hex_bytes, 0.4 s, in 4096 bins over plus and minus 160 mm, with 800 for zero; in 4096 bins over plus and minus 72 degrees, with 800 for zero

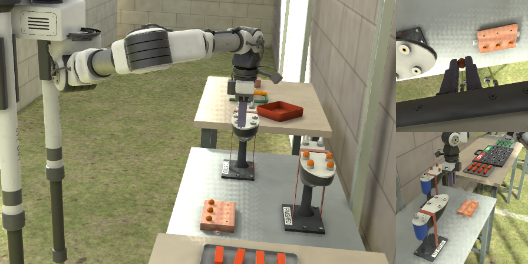R 143 465 1466, 0 100 1, -6 1 -100, 13. Base. Camera 1390, 2 32 95, 100 -5 0

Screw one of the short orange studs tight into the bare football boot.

9B53797397FD7F94DFFFF800800800
